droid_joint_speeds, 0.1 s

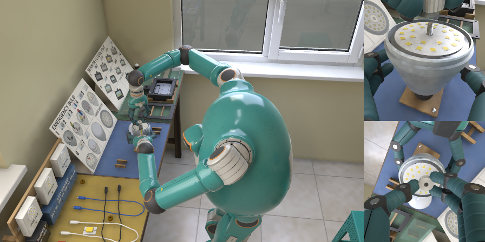R joints 76 67 -62 107 -91 89 -158, 446 -235 172, 1 1 -100, 83 55 2, 13, tips 0 -15 144, 12 16 146, -12 14 146. L joints 56 13 -65 83 -142 22 -81, 451 -238 85, 33 -87 -37, -94 -34 -3, 93, tips 0 55 146, 12 -55 147, -12 -55 147. Torso joints 483. Base. Camera 25 1084 1244, 13 -77 -62, -99 -15 -2

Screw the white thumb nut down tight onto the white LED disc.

[0.00, 0.00, 0.00, 0.00, 0.00, 0.00, 0.00, 1.00, 0.000, 0.000, 0.000, 0.000, 0.000, 0.000, 0.000, 0.000, 0.000, 0.00, 0.00, 0.00, 0.00, 0.00, 0.00, 0.00, 0.44, 0.000, 0.000, 0.000, 0.000, 0.026, 0.000, 0.000, 0.026, 0.000, 0.000, 0.000, 0.000, 0.00]
